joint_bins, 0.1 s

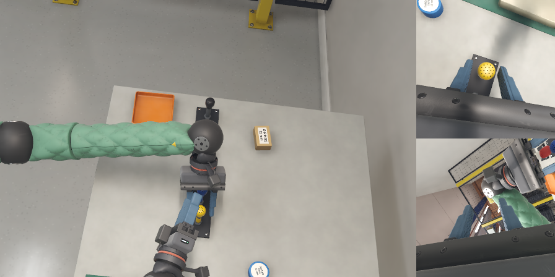R joints 43 -5 -16 80 -103 53 55, 968 162 262, 37 93 7, -26 17 -95, 46. L joints 56 18 -23 59 -114 100 -73, 1007 217 84, -1 -57 -82, -100 3 0, 46. Torso joints 695. Camera 858 -326 1350, 12 51 -85, 99 -7 10

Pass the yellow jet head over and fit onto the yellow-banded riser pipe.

128 128 128 128 128 128 128 107 128 128 128 128 128 128 128 106 128
